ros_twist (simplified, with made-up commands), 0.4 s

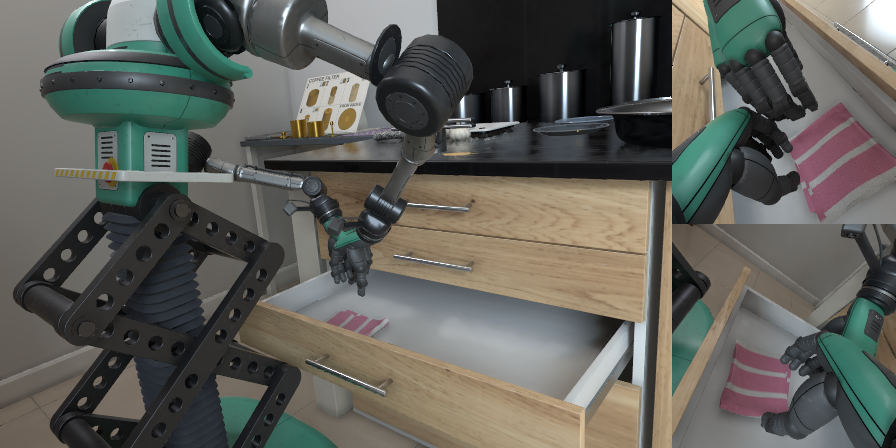R 319 -137 581, 1 10 -100, 22 97 10, 64, tips 15 8 124, 21 87 125, 4 87 126, -12 85 122, -27 90 109. L 389 -61 560, -2 7 -100, -1 100 7, 24, tips 15 -27 124, 21 -66 125, 4 -67 125, -13 -67 121, -28 -69 109. Base. Camera -387 -825 955, 68 69 -24, 69 -72 -11

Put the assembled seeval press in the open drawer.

right_twist: {linear: {x: 0.067, y: -0.019, z: 0.193}, angular: {x: -0.14, y: 0.05, z: -0.70}}
right_gripper: {position: 0.090}
right_thumb: {thumb_x: 0.000, thumb_y: -0.015, thumb_z: 0.000}
right_index: {index_x: 0.000, index_y: 0.016, index_z: 0.000}
right_middle: {middle_x: 0.000, middle_y: 0.013, middle_z: 0.000}
right_ring: {ring_x: 0.000, ring_y: 0.020, ring_z: 0.000}
right_little: {little_x: 0.000, little_y: 0.015, little_z: -0.006}
left_twist: {linear: {x: -0.015, y: 0.198, z: 0.111}, angular: {x: -0.17, y: -0.01, z: -0.01}}
left_gripper: {position: 0.024}
left_thumb: {thumb_x: 0.000, thumb_y: 0.000, thumb_z: 0.000}
left_index: {index_x: 0.000, index_y: 0.000, index_z: 0.000}
left_middle: {middle_x: 0.000, middle_y: 0.000, middle_z: 0.000}
left_ring: {ring_x: 0.000, ring_y: 0.000, ring_z: 0.000}
left_little: {little_x: 0.000, little_y: 0.000, little_z: 0.000}
cmd_vel: {linear: {x: 0.000, y: 0.000}, angular: {z: 0.000}}
